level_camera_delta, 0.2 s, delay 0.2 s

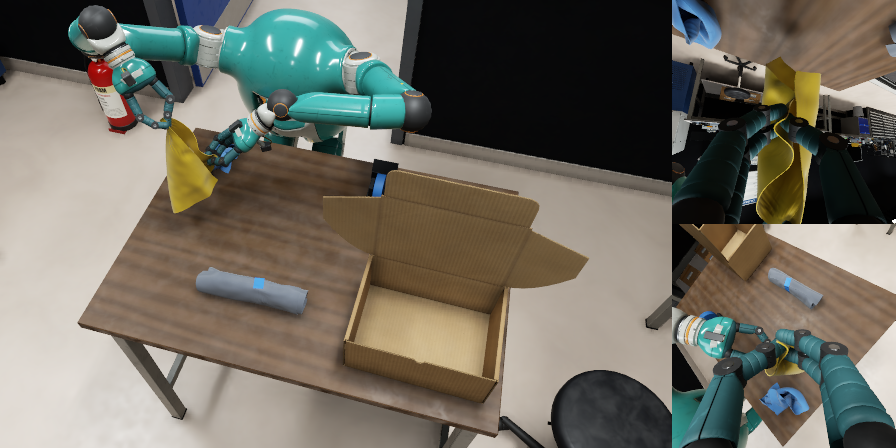R -374 831 893, 47 78 -41, -84 26 -47, 0, tips 0 -5 143, 12 -1 143, -12 4 144. L -298 977 922, -78 61 -16, 21 0 -98, 0, tips 0 3 146, 12 -5 146, -12 -5 147. Base. Camera 1184, 1 80 60, 100 -1 0

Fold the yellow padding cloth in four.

R485508511510523496500t500518488i500488494m500486492 L498495502501502491500t500473483i500520490m500521488
